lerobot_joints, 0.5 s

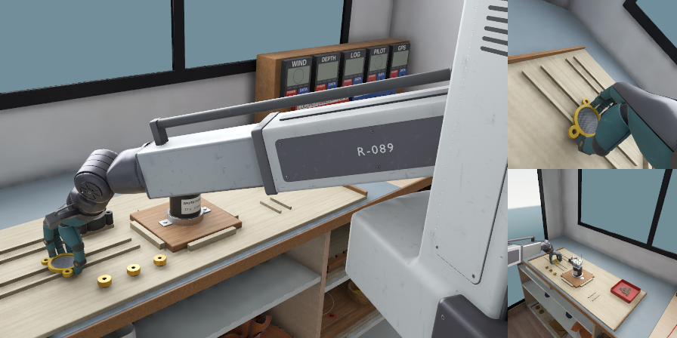R joints -53 74 174 -19 -40 31, 514 575 26, 1 0 -100, 84 55 0, 53, tips 15 12 122, 21 82 123, 4 79 122, -12 76 120, -27 78 107. Torso joints 710. Base. Camera -399 533 572, 87 -31 -38, -32 -95 3
{"j1.pos": -52.9, "j2.pos": 73.8, "j3.pos": 173.9, "j4.pos": -18.9, "j5.pos": -39.9, "j6.pos": 30.6, "grip.pos": 57, "thumb_x.pos": 15.1, "thumb_y.pos": 12.3, "thumb_z.pos": 122.1, "index_x.pos": 20.9, "index_y.pos": 81.6, "index_z.pos": 122.8, "middle_x.pos": 3.5, "middle_y.pos": 79.2, "middle_z.pos": 122.5, "ring_x.pos": -12.3, "ring_y.pos": 76.1, "ring_z.pos": 119.9, "little_x.pos": -27.5, "little_y.pos": 78.2, "little_z.pos": 107.1, "t1.pos": 709.7, "forward.pos": 0.0, "left.pos": 0.0, "turn_left.pos": 0.0}

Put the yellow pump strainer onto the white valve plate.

{"j1.pos": -52.9, "j2.pos": 75.0, "j3.pos": 169.7, "j4.pos": -18.9, "j5.pos": -41.3, "j6.pos": 30.7, "grip.pos": 40, "thumb_x.pos": 16.1, "thumb_y.pos": 30.3, "thumb_z.pos": 119.1, "index_x.pos": 20.9, "index_y.pos": 67.6, "index_z.pos": 121.8, "middle_x.pos": 4.5, "middle_y.pos": 71.2, "middle_z.pos": 121.5, "ring_x.pos": -12.3, "ring_y.pos": 71.8, "ring_z.pos": 119.9, "little_x.pos": -27.3, "little_y.pos": 73.7, "little_z.pos": 108.2, "t1.pos": 709.7, "forward.pos": 0.0, "left.pos": -0.2, "turn_left.pos": 0.0}
